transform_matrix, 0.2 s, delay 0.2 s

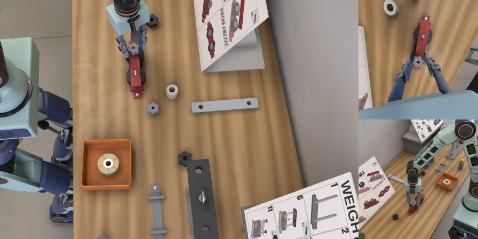R 375 140 71, 0 -1 -100, -90 -43 0, 43. Base. Camera 426 -569 1183, 5 39 -92, 100 -10 1
matrix: 0.434 -0.901 0.000 0.375 -0.901 -0.434 -0.005 0.140 0.005 0.002 -1.000 0.071; gripper: 0.043
base: 0.000 0.000 0.000

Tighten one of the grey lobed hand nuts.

matrix: 0.959 -0.285 0.006 0.375 -0.285 -0.959 -0.003 0.140 0.007 0.001 -1.000 0.071
